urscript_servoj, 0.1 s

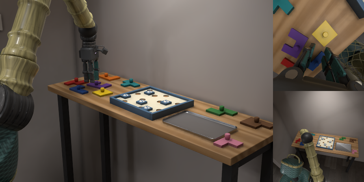R joints 149 -12 25 99 -5 -49 102, 696 87 74, 1 -2 -100, -95 -32 -1, 32. Torso joints 480. Base. Camera -530 -1276 597, 71 63 -31, 66 -75 -1
servoj([2.6039, -0.2126, 0.4286, 1.7206, -0.0895, -0.8465, 1.7748])
rq_move(182)
set_torso([0.480])
set_base([0.000, 0.000, 0.0000])

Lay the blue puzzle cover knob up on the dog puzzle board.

servoj([2.6019, -0.2127, 0.5127, 1.7279, -0.1376, -0.8462, 1.8512])
set_base([0.000, 0.000, -0.0002])
